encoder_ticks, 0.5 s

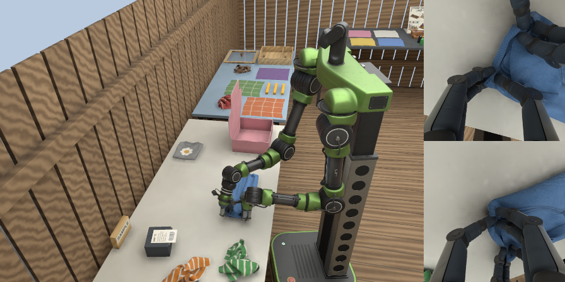R joints -35 16 82 11 -65 157, 512 93 17, -2 -10 -99, -56 -82 10, 0, tips 0 -6 141, 12 10 144, -12 8 143. L joints -5 -12 111 41 -82 100, 426 119 16, 15 -4 -99, 13 -99 6, 0, tips 0 7 141, 12 -7 144, -12 -9 144. Torso joints 646. Base. Camera 502 1297 1299, 4 -82 -56, -100 0 -7
1650,2229,2978,2175,1311,3830,0,0,-6,141,12,10,144,-12,8,143,1996,1912,3316,2512,1109,3188,0,0,7,141,12,-7,144,-12,-9,144,646,0,0,2048

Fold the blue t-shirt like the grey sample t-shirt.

1653,2220,2986,2177,1309,3827,0,0,9,134,12,-6,138,-12,-4,139,1987,1914,3312,2510,1117,3194,0,0,-8,134,12,7,138,-12,5,139,646,0,0,2048
